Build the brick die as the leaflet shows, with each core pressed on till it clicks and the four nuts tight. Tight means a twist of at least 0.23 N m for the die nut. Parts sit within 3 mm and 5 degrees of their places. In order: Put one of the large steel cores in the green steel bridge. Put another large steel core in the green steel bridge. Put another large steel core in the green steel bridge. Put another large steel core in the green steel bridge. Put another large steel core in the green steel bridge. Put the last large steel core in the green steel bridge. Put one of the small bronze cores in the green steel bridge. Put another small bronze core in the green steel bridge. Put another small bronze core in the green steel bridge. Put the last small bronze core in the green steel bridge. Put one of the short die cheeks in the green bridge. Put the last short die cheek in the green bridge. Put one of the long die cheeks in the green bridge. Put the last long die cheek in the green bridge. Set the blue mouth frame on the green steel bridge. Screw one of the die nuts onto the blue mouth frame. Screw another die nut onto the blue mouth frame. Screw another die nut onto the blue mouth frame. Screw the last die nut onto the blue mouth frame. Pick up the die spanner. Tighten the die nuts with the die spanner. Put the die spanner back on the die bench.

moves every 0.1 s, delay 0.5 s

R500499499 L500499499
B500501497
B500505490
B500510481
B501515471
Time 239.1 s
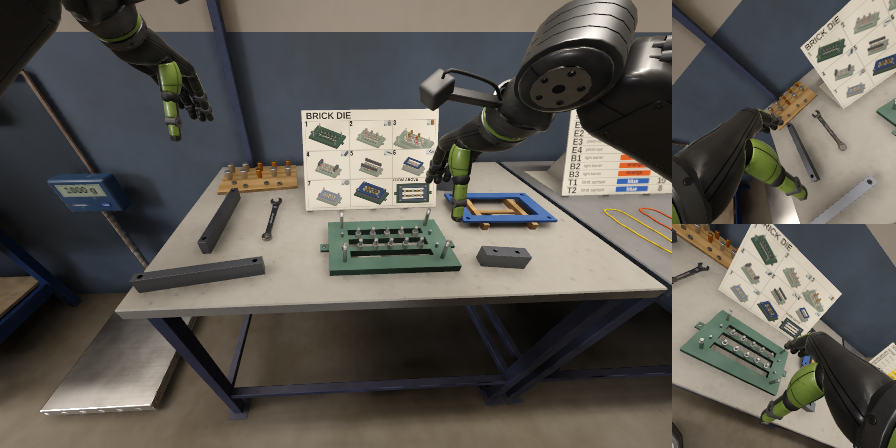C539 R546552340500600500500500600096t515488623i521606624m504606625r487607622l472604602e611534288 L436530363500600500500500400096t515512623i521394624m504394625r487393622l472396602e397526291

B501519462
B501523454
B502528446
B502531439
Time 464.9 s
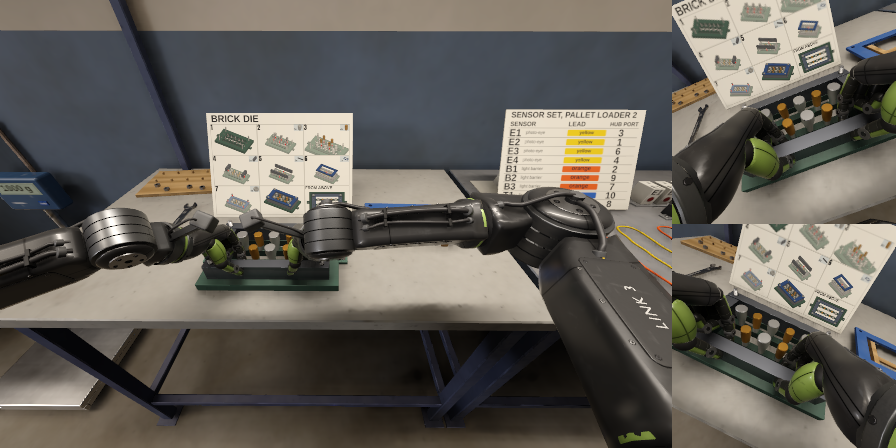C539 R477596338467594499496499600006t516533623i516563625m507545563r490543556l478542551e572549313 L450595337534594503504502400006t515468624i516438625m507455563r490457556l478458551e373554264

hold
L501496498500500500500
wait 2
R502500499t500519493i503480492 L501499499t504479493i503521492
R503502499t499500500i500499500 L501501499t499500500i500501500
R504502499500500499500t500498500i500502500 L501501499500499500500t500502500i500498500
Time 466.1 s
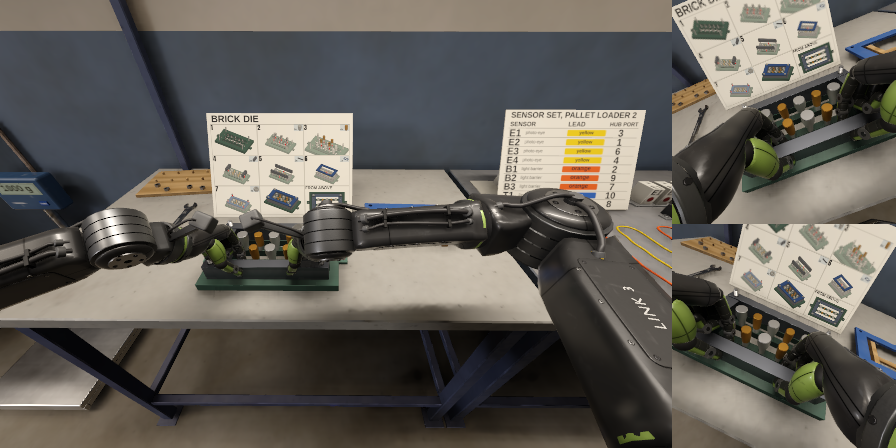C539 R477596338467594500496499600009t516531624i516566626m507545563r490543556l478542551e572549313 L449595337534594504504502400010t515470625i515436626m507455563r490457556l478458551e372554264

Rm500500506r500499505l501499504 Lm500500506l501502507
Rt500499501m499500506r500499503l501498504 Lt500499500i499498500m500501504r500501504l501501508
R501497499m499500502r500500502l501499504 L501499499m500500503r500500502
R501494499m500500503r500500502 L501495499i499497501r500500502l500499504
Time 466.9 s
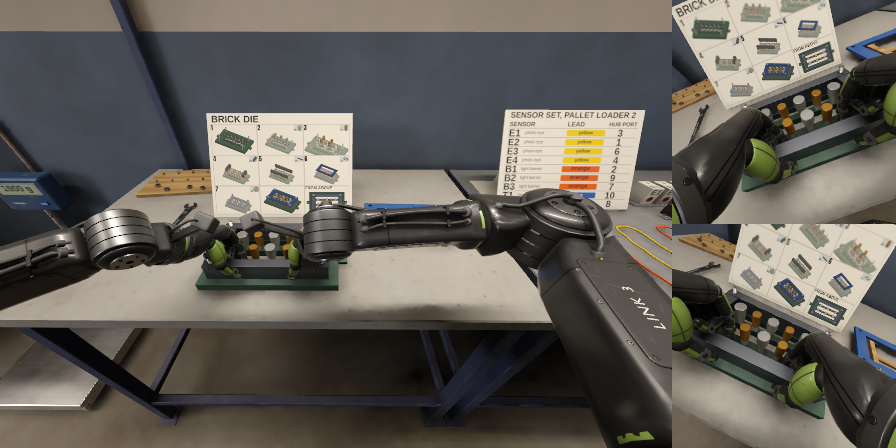C539 R477596338468595500496499600016t515525624i516568625m506544571r490541562l479539556e571549313 L449596337534594503504502400016t515475624i515432625m506457573r490459565l479462562e372554265

R509473505 L510473502
R522467515r500499501e518483493 L525468507500501500500l500500499
R536471525499501500500e529487490 L542472513
R545483533e535497488 L554484517499501500500
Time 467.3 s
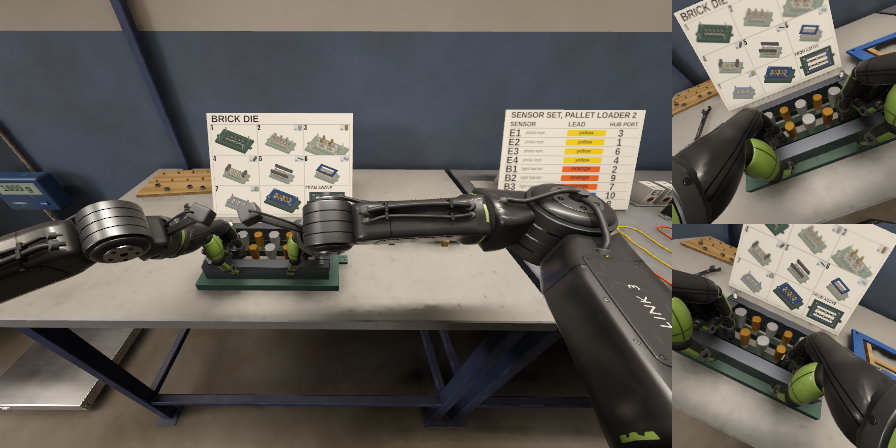C539 R477591338467595499496499600016t515525625i515568626m506544573r490541565l479539559e572547313 L449591337534594503504502400017t515475624i515430626m506457574r490459566l479461562e373553265

R550494537500501501500 L560494520e540486550
R551498537 L560498520500501500500
R550498536500502500500 L558498519501502500500
R550498537 L559499518
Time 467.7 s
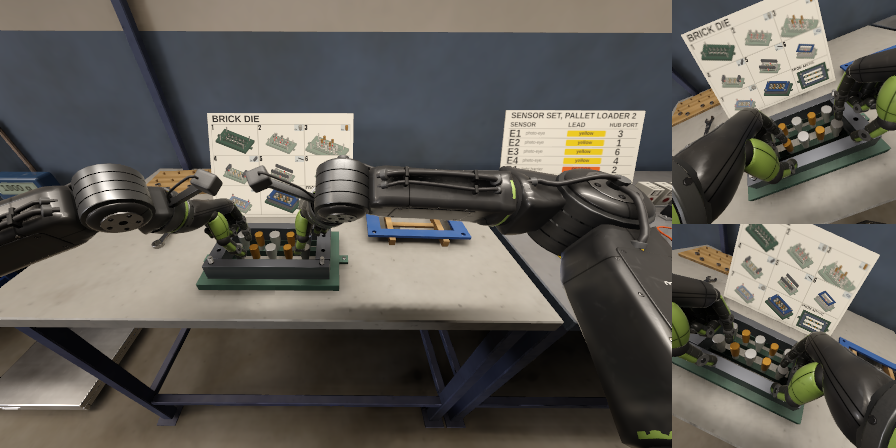C539 R486579345468595499497500600016t515525625i515568625m506544574r490540566l479539560e579541310 L459579341534594503504502400016t515475624i515432625m506457574r490459566l478461560e379548276

R550498537 L559498518500501500500
R550499537501501500500 L559499519500501500500e554494527
R550499537501502500500 L559499520e557494522
R549498537 L558499519501501500500e559498518
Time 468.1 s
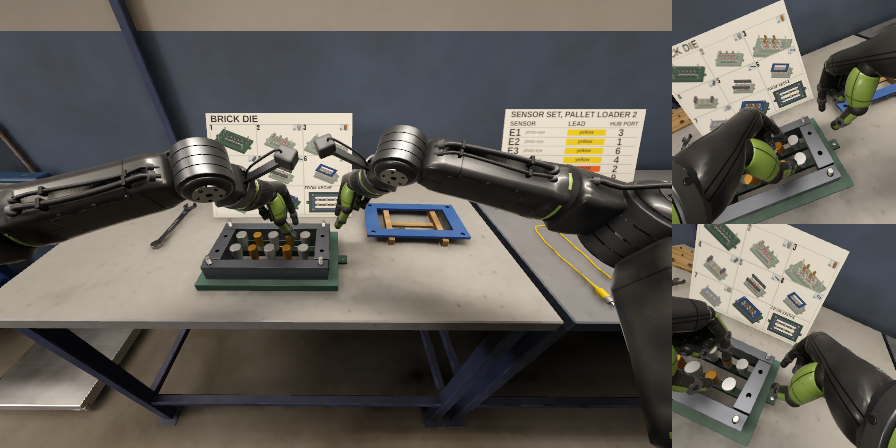C539 R507577361467594499499500600016t515525625i515568625m506544574r490540566l479539560e593544304 L484577349534594501501500400016t515475624i515431625m506457574r490459566l478461560e397543296

R549498537500502500500 L557499519e560500513
R549499538 L557499520500501500500e562502508
R547504537501501500500 L556504519500501500500e564504503
R545512535501501500500 L553512518501501499500e561508498
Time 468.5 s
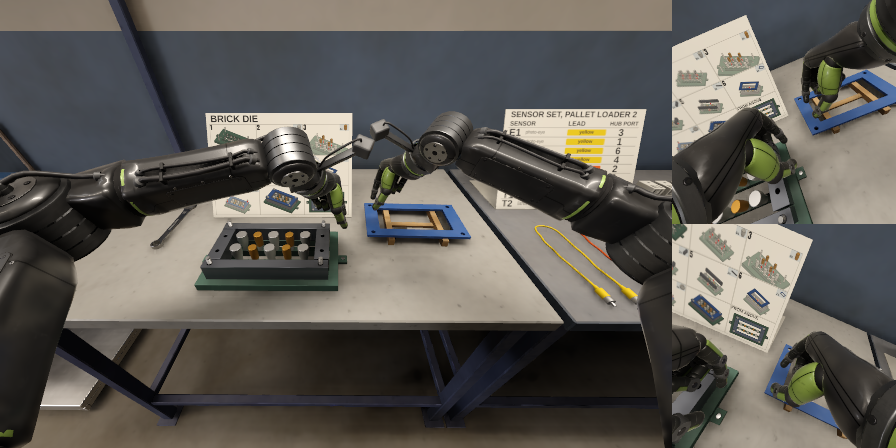C539 R530577378467594500500500600016t515525625i515568625m506544574r490540566l479539560e599547301 L510577358534594500500500400016t515475624i515431625m506457574r490459566l478461560e421541309

R536524527501502500500 L542522515501501499500
R520534516 L524532509
R507533506 L509532504
R500525501 L501525501
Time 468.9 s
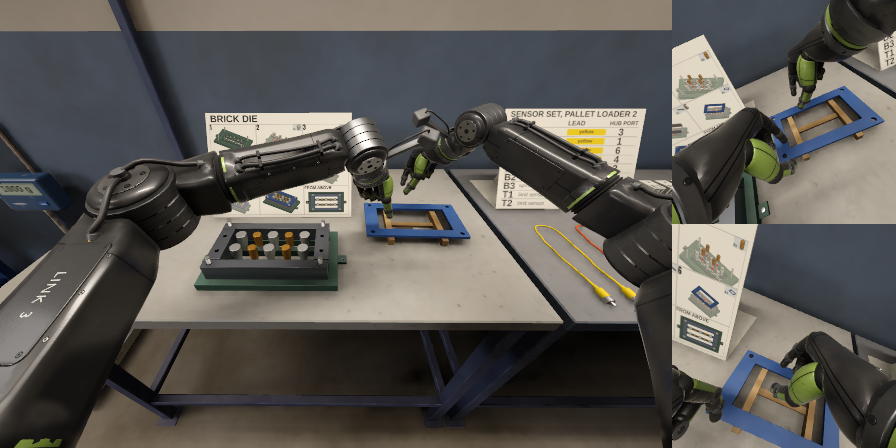C539 R551578395467594500502501600016t515525625i515568625m506544574r490540566l479539560e597549302 L536578367533594498498499400016t515475624i515431625m506457574r490459566l478461560e448541313

R499514499 L498514500501500500500
L498505499
hold
hold
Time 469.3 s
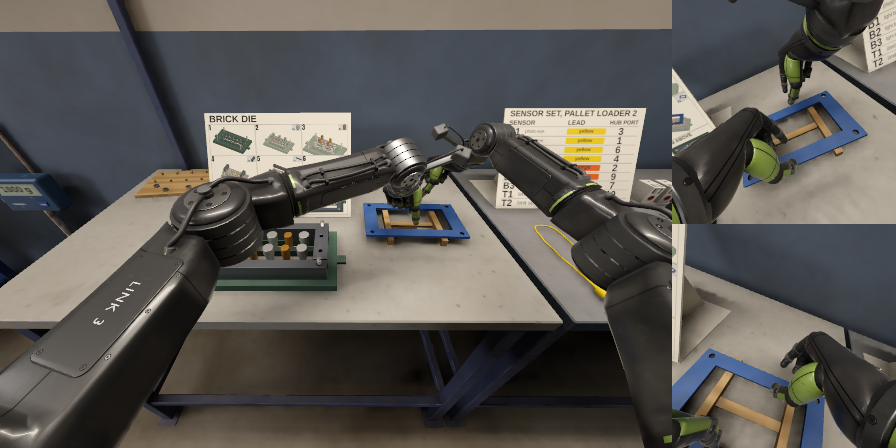C539 R562592403466594501504501600016t515525625i515568625m506544574r490540566l479539560e593555304 L549591371533594498497499400016t515475624i515431625m506457574r490459566l478461560e463549311

hold
R496505499t500494500i500506500 L498505500500501499500t500506500i500494500
R495512499499501500500 L497511500
R496514499i500505500 L497514499
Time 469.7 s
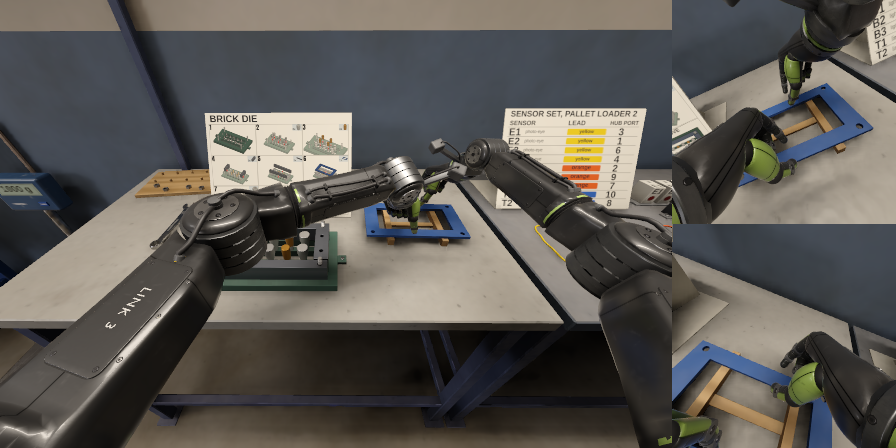C539 R563595404467594501504500600016t515525625i515568625m506544574r490540566l479539560e594557304 L549595372533594498497499400016t515475624i515431625m506457574r490459566l478461560e463551312

R498512499500500500500e498504501 L498512498
R499508499e499503499 L499509498
R499505498e499502500 L499506499
R499502498
L499499499
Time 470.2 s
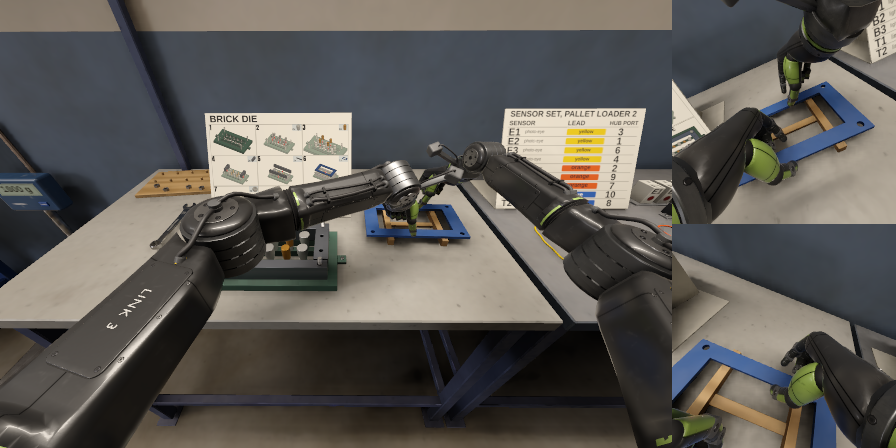C539 R562599404467594501505501600023t515520625i515573626m506544574r490540566l479539560e593559304 L549598372534594498496499400024t515480624i515426625m506457574r490459566l478461560e462554312

hold
hold
Rt500507500i500494500 Lt500495500i500504500
hold
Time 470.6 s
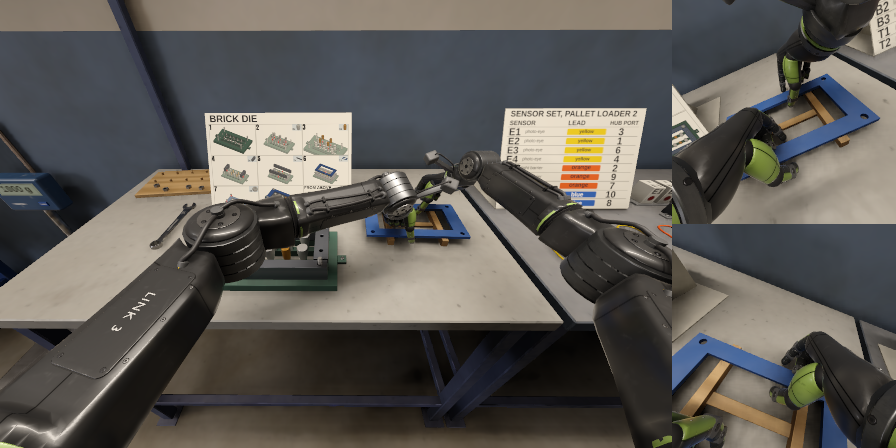C539 R561603404467594501504501600025t515519625i515574626m506544574r490540566l479539560e593560304 L548602372534594498496499400025t515481624i515426625m506457574r490459566l478461560e462555312

Rt500507500i500494500 Lt500495500i500504500
Rt500505500i500494500 Lt500496500i500504500
Rt500505500i500494500 Lt500496500i500504500
Rt500500499i500494500 Lt500496500i500504500
Rt501514496i502485496m500500499r500500499l500500499 Lt500496500i500504500
Rt503529489i505472488m500500497r500500497l501500497 Lt500501500i500504500
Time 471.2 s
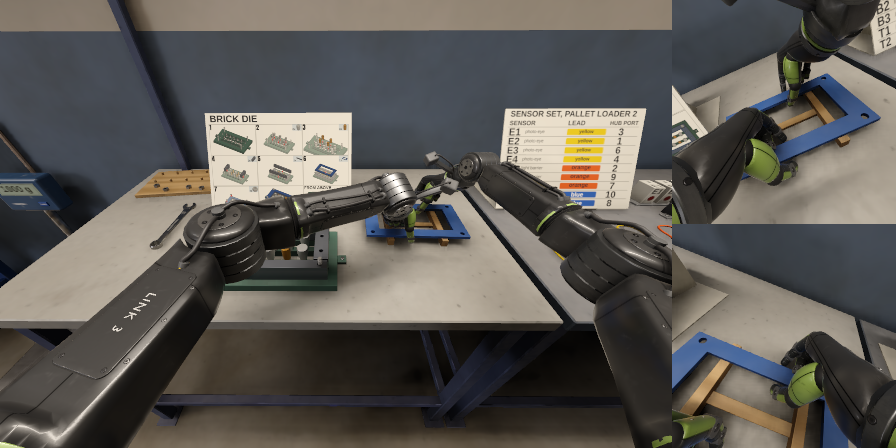C539 R562603404467594501504501600017t515525625i515570626m506544574r490540566l479539560e593560304 L548602372534594498496499400019t515477624i515429625m506457574r490459566l478461560e462555312

Rt505540481i508462479 Lt500499500i500501500
Ri507463480m500500497r500500497l501501497 Lt501484496i502514496m500500499r500500498l501500499
Rt505540481m500500497r500500497l501500497 Lt503469489i505527489m500500497r500500497l501500497
Rm500500497l500500498 Lt505460481i507536481
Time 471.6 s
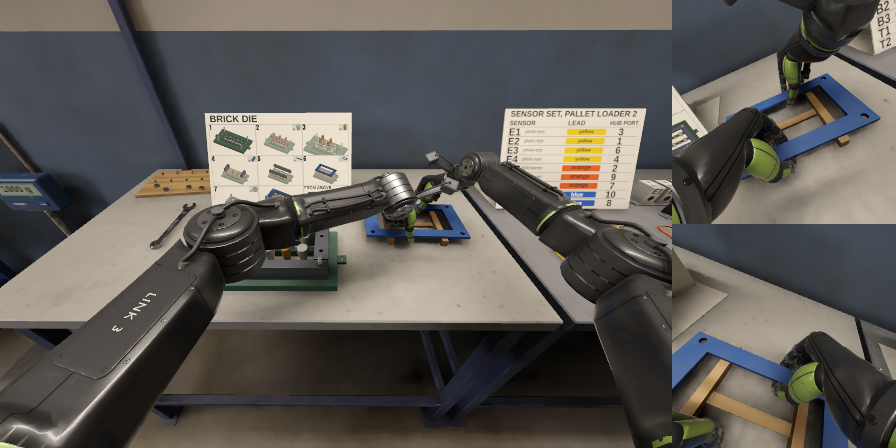C539 R562603404467594501504501600013t515527625i515566626m506544574r490540566l479539560e593560304 L549602372534594498496499400014t515473624i515433625m506457574r490459566l478461560e462555312

Ri507462480m500500497r500500497l500500498 Lm500500497r500500497l501500497
R499496499 L500496499m500500497r500500497
R499495499m500500497r500501497l500501498 L498495499t506463482i505535482m500500497l501500498
R499493499 L497494499m500500497r500500497l500500498
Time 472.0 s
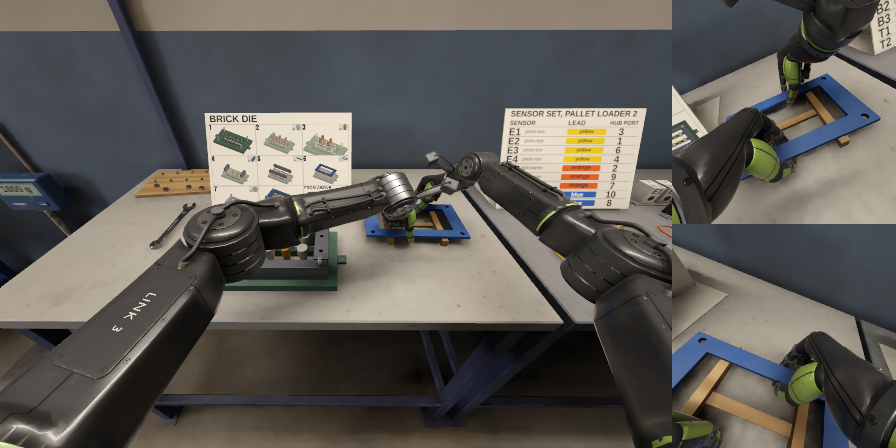C539 R561603404467594501504501600010t515529624i515564625m506544571r490540563l479540556e593560304 L548602372534594498496499400011t515472624i516435625m506457574r490459565l479461559e462555312

R499491498m500500497r500501498l500501498 L497492499
R499488498 L498489498m500500497r500499497l500500498
R499484498 L499485498
R499479498m500501498r500501499l500501499 L499480498t509462482m500500497r500499498l500499498
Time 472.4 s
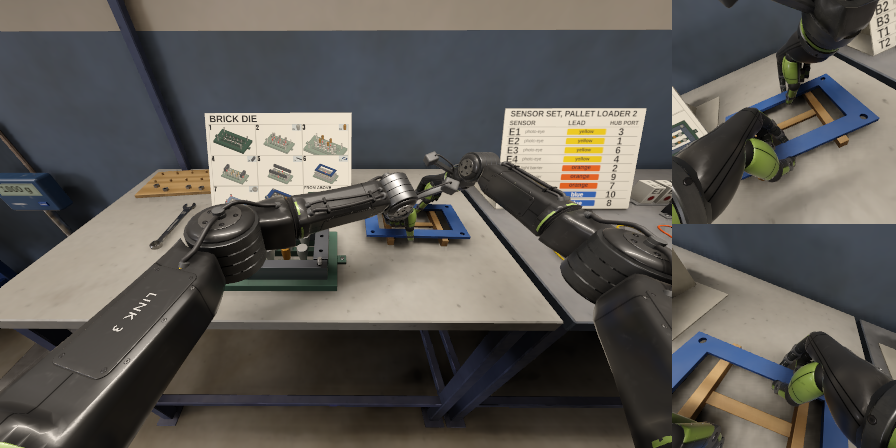C539 R561603404467594500504501600010t515529624i516564625m507544567r490540559l479540554e593560304 L549602372534594498496499400010t513471624i516436625m506456569r490460561l479461556e462555312

R498468497 L497468497e501483499
R496455496 L494456497e500477499
R487450493501499500500r499502499 L485452493500499500500t509462482m500499499r499499499l500499499e490477500
R472456488 L472457488e475479502
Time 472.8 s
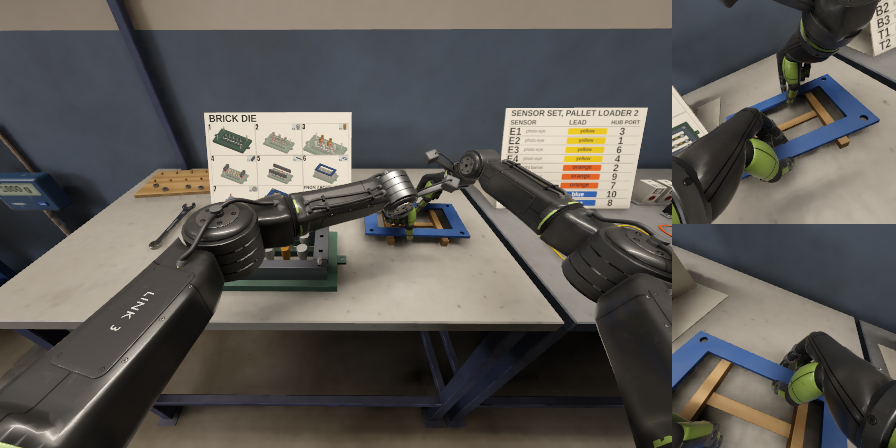C539 R561601403467594500504501600010t515529624i516564625m507544564r490541557l478541552e593558303 L548600371534594498496499400010t512471624i515436625m507456566r490459558l479461553e462554311

R460468484500499499500 L460468485500499499500e461483503
R452481481 L452481482e449491501
R448492480 L449492481500499500500e447497498
R448496480 L448496481e449499495
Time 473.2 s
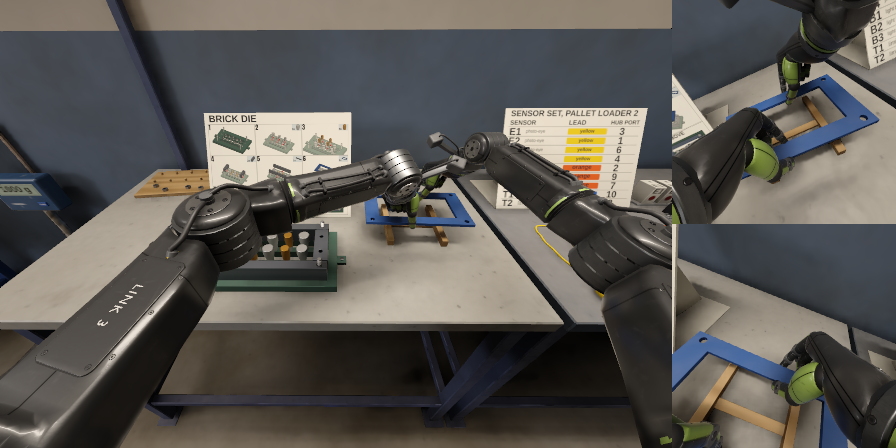C539 R560587403466594501505501600010t515529624i516564625m507545562r490542556l478542551e593551304 L547586371534594498496499400010t513471624i515436625m507456564r490459557l479460552e459545311

R449497480500499500500 L449497481t510462481i507534483r500499499l500499500e449501491
R449496479 L449496481e451502488
R449496479 L448496480500499500500e451503484
R448496479500499500500 L447497481e451504480
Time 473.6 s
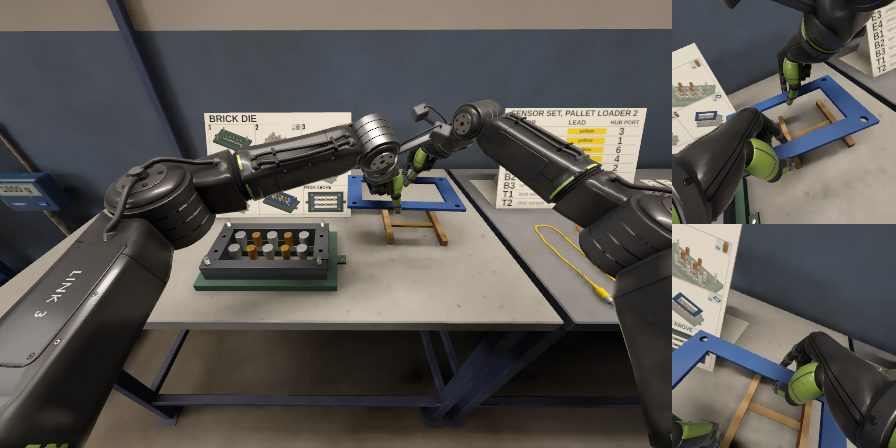C539 R543577397467594501503500600010t516529624i516564625m507545562r490543556l478542551e592546304 L530576364534594499497500400010t513471624i515436625m507455563r490458556l478459551e438540312

R448497479 L447497481e454504477
R450497480500499500500 L449497482e456505474
R450497480 L449497481499499500500e457506470
R449497480 L449497481e458507466
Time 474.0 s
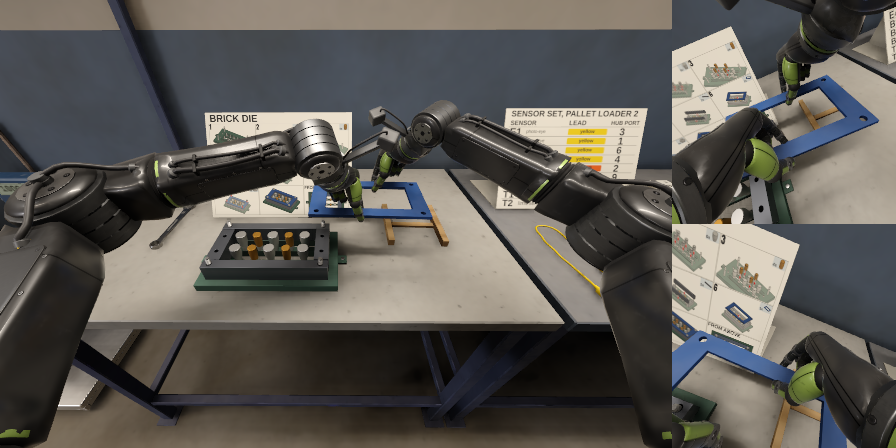C539 R520577388467594501503500600010t515529624i516564625m507545562r490543556l478542551e586544307 L508576356534594499498500400010t513471624i515436625m507455563r490457556l478458551e415541306

R450498479500499500500 L449498481500499500500t511462481e460507462
R452500480 L450501482e465507460
R457506482 L456506484
R468514487 L467513488
